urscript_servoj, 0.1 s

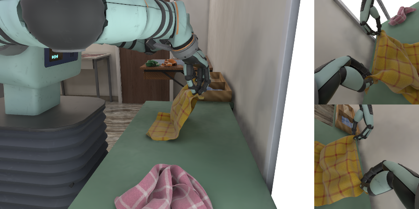R joints 84 54 -68 113 86 -70 57, 494 -43 145, 0 0 -100, 72 70 0, 0, tips 13 36 102, 18 48 104, 3 46 103. L joints 58 58 -38 116 94 -84 41, 495 137 146, 0 0 -100, -70 72 0, 0, tips 13 -36 102, 17 -48 105, 3 -48 104. Torso joints 224. Base. Camera 489 -668 297, -15 95 -29, 99 15 -1
servoj([1.4603, 0.9364, -1.1830, 1.9699, 1.4980, -1.2240, 1.0031]) # right
rq_move(255) # right
set_thumb([0.013, 0.036, 0.102]) # right
set_index([0.018, 0.048, 0.104]) # right
set_middle([0.003, 0.046, 0.103]) # right
servoj([1.0208, 1.0127, -0.6629, 2.0176, 1.6362, -1.4708, 0.7122]) # left
rq_move(255) # left
set_thumb([0.013, -0.036, 0.102]) # left
set_index([0.017, -0.048, 0.105]) # left
set_middle([0.003, -0.048, 0.104]) # left
set_torso([0.224])
set_base([0.000, 0.000, 0.0000])

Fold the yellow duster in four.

servoj([1.4271, 0.9077, -1.1889, 1.9073, 1.4648, -1.1877, 0.9466]) # right
set_thumb([0.014, 0.043, 0.099]) # right
set_index([0.017, 0.041, 0.102]) # right
servoj([0.9981, 0.9672, -0.6670, 1.9485, 1.5989, -1.4459, 0.6417]) # left
set_thumb([0.014, -0.043, 0.099]) # left
set_index([0.017, -0.039, 0.101]) # left
set_middle([0.003, -0.047, 0.103]) # left
set_base([0.000, 0.000, 0.0001])
